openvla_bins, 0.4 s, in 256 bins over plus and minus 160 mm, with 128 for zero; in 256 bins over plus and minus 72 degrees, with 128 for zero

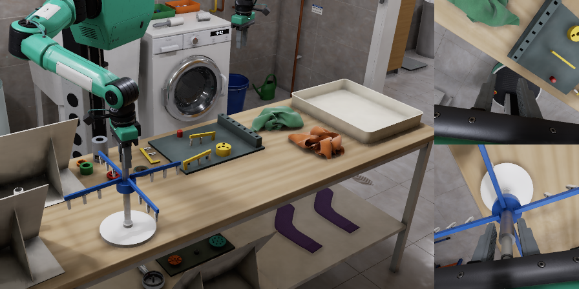R -259 46 1504, -3 88 48, -44 -44 78, 31. L 97 -400 2114, -4 88 48, -51 39 -77, 31. Base. Camera 1017, 4 -88 -48

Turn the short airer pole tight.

127 128 128 130 57 89 71 128 128 128 128 128 128 71 128 128 128
